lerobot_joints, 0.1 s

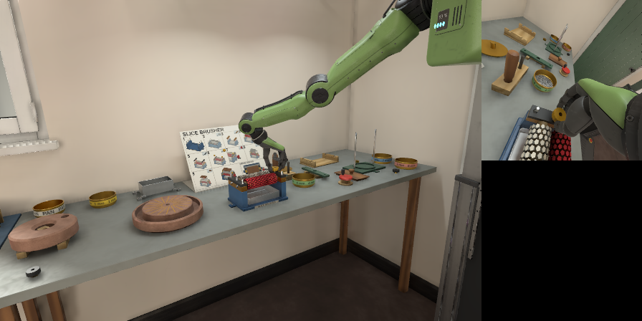R joints 41 27 28 -105 146, 420 -477 124, -2 0 -100, -99 -16 2, 21, tips 14 31 124, 23 69 125, 6 65 125, -10 43 56. Torso joints 893. Base. Camera 627 599 438, -6 -97 -25, -100 8 -5
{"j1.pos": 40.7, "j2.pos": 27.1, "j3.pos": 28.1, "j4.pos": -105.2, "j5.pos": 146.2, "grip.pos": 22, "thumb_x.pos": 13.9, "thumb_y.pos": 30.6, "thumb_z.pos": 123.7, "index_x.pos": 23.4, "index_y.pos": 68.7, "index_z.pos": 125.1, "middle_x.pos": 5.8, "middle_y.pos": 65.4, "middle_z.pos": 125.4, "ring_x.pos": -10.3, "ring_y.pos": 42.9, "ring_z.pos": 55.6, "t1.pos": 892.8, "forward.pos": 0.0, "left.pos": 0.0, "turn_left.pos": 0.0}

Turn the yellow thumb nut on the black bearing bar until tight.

{"j1.pos": 40.9, "j2.pos": 27.2, "j3.pos": 27.5, "j4.pos": -104.7, "j5.pos": 146.0, "grip.pos": 7, "thumb_x.pos": 18.7, "thumb_y.pos": 45.7, "thumb_z.pos": 119.3, "index_x.pos": 22.4, "index_y.pos": 61.5, "index_z.pos": 123.7, "middle_x.pos": 5.8, "middle_y.pos": 58.0, "middle_z.pos": 122.8, "ring_x.pos": -10.3, "ring_y.pos": 42.9, "ring_z.pos": 55.6, "t1.pos": 892.9, "forward.pos": 0.0, "left.pos": 0.0, "turn_left.pos": 0.0}
